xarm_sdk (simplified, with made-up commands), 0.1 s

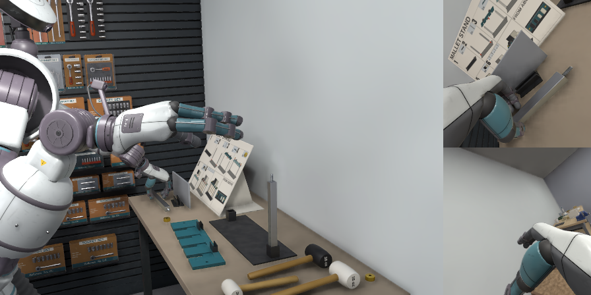R 398 -667 532, 94 9 -34, 21 -92 34, 119, tips 21 -14 152, 30 130 154, 6 130 155. L 564 540 33, -2 36 -93, -100 -5 0, 34, tips 21 -31 153, 30 -85 155, 6 -86 154. Base. Camera 114 -1455 693, 35 91 -22, 93 -37 -4
right.set_servo_cartesian([397.6, -667.0, 532.3, 134.5, -61.3, 54.6])
right.set_gripper_position(850)
right.move_thumb(21.3, -13.5, 151.9)
right.move_index(29.9, 129.6, 153.6)
right.move_middle(5.7, 130.3, 154.5)
left.set_servo_cartesian([563.9, 540.3, 32.7, 179.8, 21.3, -87.5])
left.set_gripper_position(240)
left.move_thumb(21.1, -31.3, 152.7)
left.move_index(30.3, -84.8, 154.6)
left.move_middle(6.0, -85.6, 154.3)
base.move(0.0, 0.0, 0.0)

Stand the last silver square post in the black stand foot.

right.set_servo_cartesian([397.4, -667.2, 532.4, 134.4, -61.3, 54.7])
left.set_servo_cartesian([563.1, 539.8, 26.7, 180.0, 21.3, -87.5])
left.set_gripper_position(239)
left.move_thumb(21.3, -31.3, 152.7)
left.move_index(29.9, -84.9, 154.6)
left.move_middle(6.1, -85.0, 154.3)
base.move(0.0, -0.1, 0.0)
